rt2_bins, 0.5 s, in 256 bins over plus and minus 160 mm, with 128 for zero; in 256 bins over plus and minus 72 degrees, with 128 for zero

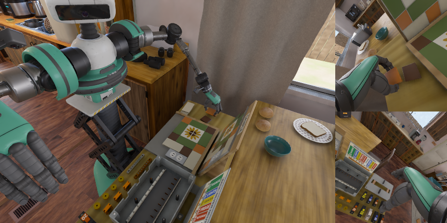R 408 -435 1291, 0 -1 -100, 100 0 0, 96, tips 15 -12 123, 21 106 124, 4 106 125, -13 107 122, -28 104 102. L 485 398 843, 0 1 -100, -100 3 0, 47, tips 15 -15 125, 24 -77 126, 6 -77 125, -10 -40 60, -21 -40 55. Base. Camera 680 -458 1556, -39 64 -66, 85 53 2

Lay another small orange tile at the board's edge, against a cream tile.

0 128 128 128 128 128 128 0 128 128 128 128 128 128 128 128 128 128 128 128 128 128 128 103 45 131 128 128 129 170 128 128 128 128 128 128 128 128 128 127 127 126 127 127 125 128 128 128
